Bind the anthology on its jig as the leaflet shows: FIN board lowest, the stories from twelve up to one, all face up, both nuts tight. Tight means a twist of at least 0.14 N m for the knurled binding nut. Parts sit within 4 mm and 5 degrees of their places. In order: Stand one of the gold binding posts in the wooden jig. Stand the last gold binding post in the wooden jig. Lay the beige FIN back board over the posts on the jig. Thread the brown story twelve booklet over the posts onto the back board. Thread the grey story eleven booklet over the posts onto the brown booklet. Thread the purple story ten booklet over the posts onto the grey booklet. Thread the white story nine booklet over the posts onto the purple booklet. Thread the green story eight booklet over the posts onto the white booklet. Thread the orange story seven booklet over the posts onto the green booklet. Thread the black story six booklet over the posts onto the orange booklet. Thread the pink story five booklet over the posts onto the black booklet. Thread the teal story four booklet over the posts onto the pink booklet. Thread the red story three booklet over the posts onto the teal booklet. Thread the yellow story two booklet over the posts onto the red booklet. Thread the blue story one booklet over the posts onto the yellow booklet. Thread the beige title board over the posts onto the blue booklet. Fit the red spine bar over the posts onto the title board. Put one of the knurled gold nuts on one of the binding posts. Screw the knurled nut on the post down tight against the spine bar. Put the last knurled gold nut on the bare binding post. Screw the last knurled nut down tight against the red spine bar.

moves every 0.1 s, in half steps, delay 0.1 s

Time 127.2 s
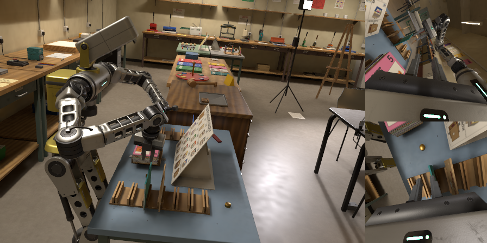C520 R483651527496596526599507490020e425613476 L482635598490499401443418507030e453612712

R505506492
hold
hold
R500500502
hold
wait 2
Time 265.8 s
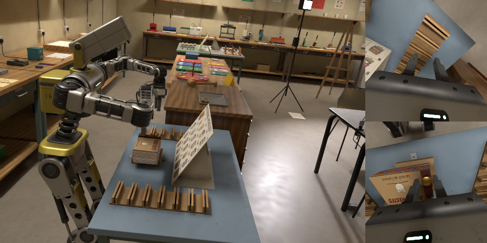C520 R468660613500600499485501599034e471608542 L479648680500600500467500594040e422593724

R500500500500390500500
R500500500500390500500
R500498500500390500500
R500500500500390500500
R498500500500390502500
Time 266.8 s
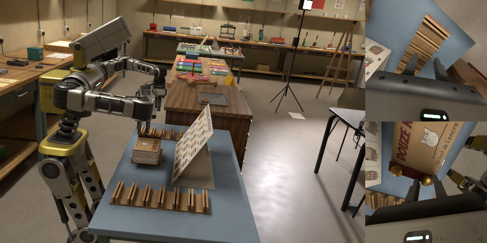C520 R468660614501600500422500438034e472602542 L479648680500600500467500594040e422593724

R500500500500390502500
R500500500500390502500
R500500500500392500500
R500500498500392500500
R500500498500390500500
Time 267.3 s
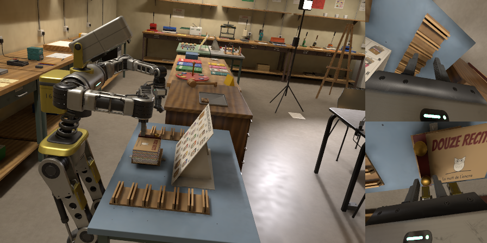C520 R468660614500600500515500401034e472600542 L480648680500600500467500594040e422593724

R500500500500390500500
R500500500500390500500
R500500500500390500500
R500500500500398500500
R500500500500438500500
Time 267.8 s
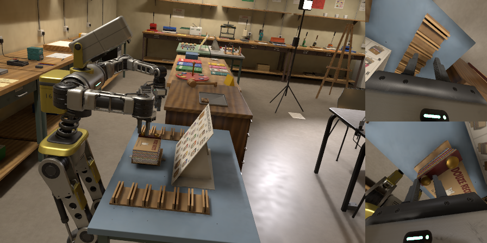C520 R468660613500600500593500464034e472599541 L479648680500600500467500594040e422593724

R500500500500478500500
hold
hold
R500500500500548500466
R500500500500594500500
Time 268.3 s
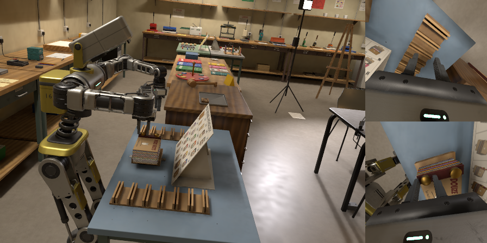C520 R468660613500600500600500492034e472599541 L479648680500600500467500594040e422593724

R500500500500608500500
R500500500500610500500
R500500500500610500500
R500500500500610500500
R500500500500610500500
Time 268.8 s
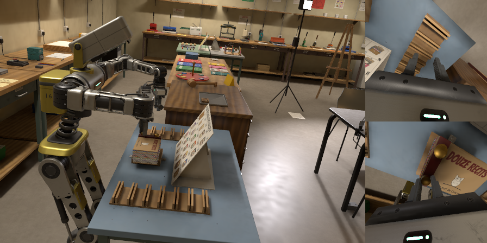C520 R467660614500600500549500413024e472600541 L479648680500600500467500594040e422593724

R500500500500610500500e498514500
R502500500500610500500 Le500500500
R502500500500610500500
R500500500498610500500
R500500500498610500500
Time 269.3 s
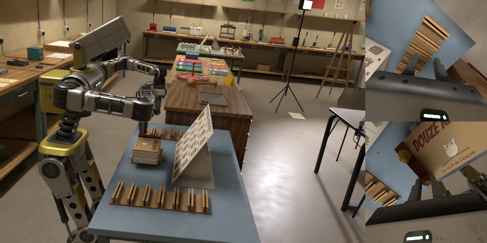C520 R467660614500600501448500415024e472603541 L479648680500600500467500594040e422593724

R500500500500610498500
R500500500500608498500
R502500500500608500500
R502500500500610500500
R502500500500610500500
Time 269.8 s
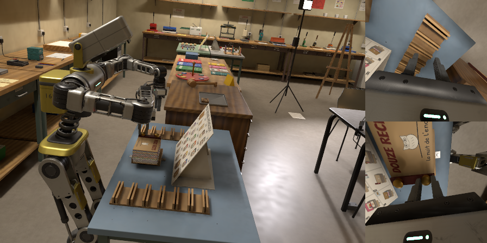C520 R468660614500600500400500502024e472605542 L479648680500600500467500594040e422593724

R502500500500610498500
R502500500498610498500
R500500498498610500500
R500500498500610500500
R500500498500610500500
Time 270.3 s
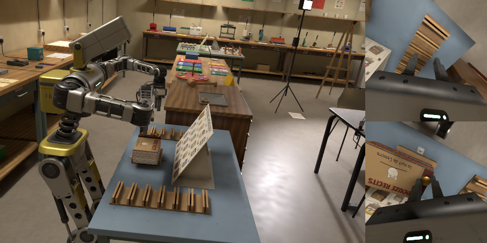C520 R468660614500600500452500588024e471608542 L479648680500600500467500594040e422593724

R500500498498610500500
R500500498498610500500
R500500498498608500500
R498500500498608500500
R498502500498610500500
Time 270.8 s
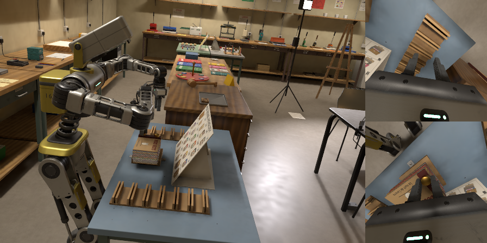C520 R468660613500600500552500585024e471612542 L480648680500600500467500594040e422593724

R498502500500602500500
R500500500500564500500
R500500500
hold
hold
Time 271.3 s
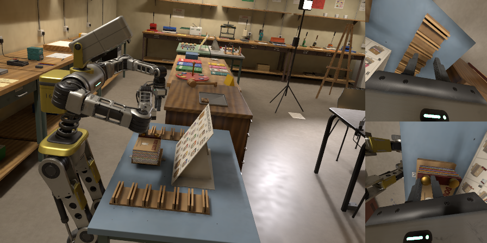C520 R468660613500600500595500531024e470614542 L480648680500600500467500594040e422593724

R500500500500454500510
R500500500500408500500
R500500500500392500500
R500500500500390502500
R502500500500390502500
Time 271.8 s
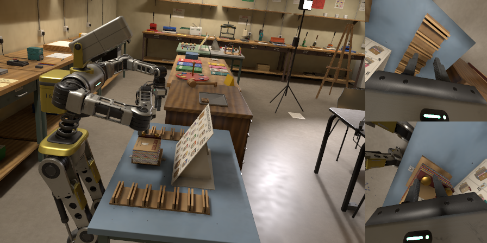C520 R468660613500600500564500577034e470612542 L479648680500600500467500594040e422593724

R502500502500390500500
R500500502500390500500
R500500502500390500500
R500500500502392500500
R500498500500392500500
